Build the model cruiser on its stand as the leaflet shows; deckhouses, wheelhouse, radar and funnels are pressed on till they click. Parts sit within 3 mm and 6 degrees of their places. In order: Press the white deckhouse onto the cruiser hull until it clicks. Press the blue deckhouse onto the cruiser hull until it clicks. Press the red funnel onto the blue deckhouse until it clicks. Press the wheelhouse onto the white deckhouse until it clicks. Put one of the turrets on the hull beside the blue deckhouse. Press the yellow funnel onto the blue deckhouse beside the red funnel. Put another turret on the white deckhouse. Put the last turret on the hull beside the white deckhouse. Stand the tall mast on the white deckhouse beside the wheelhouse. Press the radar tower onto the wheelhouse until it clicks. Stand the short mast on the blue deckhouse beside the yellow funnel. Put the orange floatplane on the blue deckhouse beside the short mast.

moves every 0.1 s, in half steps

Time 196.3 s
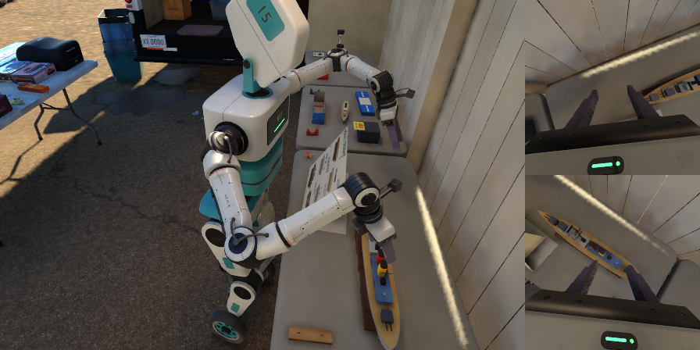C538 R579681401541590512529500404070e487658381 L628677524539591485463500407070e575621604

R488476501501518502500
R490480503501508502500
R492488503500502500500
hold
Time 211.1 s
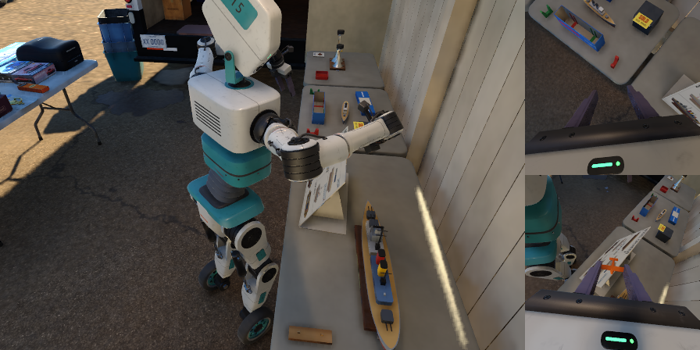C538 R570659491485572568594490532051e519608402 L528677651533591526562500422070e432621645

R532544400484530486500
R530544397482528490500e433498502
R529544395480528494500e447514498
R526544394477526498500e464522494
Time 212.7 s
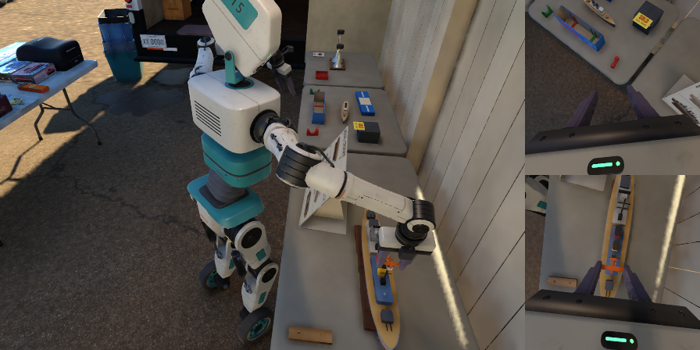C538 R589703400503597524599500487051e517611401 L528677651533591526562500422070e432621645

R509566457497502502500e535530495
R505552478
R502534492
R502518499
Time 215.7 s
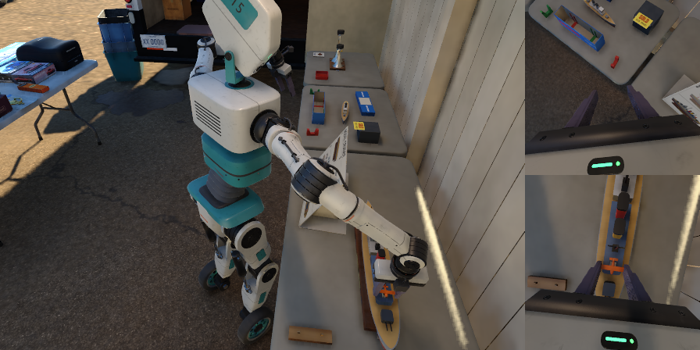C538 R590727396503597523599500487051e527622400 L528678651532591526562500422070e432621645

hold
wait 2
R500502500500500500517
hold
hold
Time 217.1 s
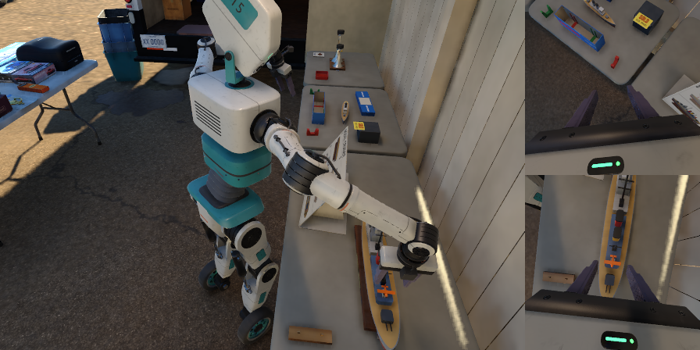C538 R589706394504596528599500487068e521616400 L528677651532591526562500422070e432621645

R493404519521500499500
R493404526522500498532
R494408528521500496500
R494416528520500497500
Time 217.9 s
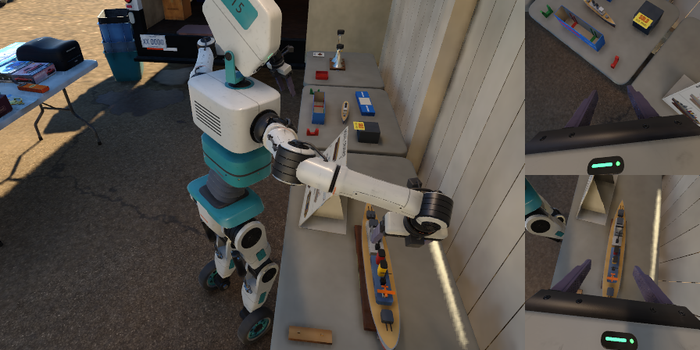C538 R587676403506588548599500487100e514610401 L528677651532591526562500422070e432621645

R499494503
hold
hold
hold
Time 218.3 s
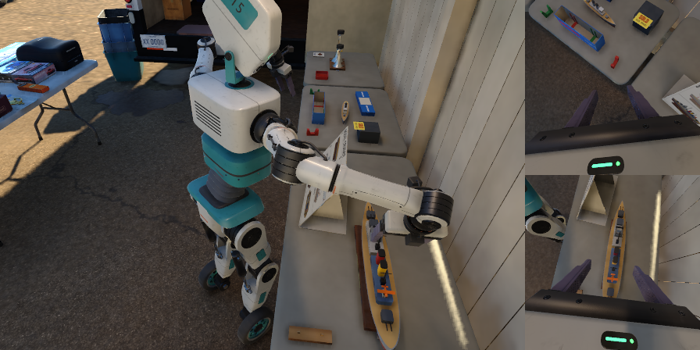C538 R586675403506588548599500487100e514610401 L528677651532591526562500422070e432621645

hold
hold
hold
hold
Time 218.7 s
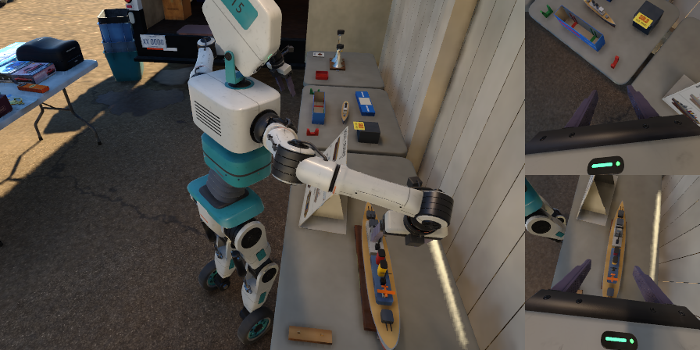C538 R586675403506588548599500487100e514610401 L528677651532591526562500422070e432621645

done
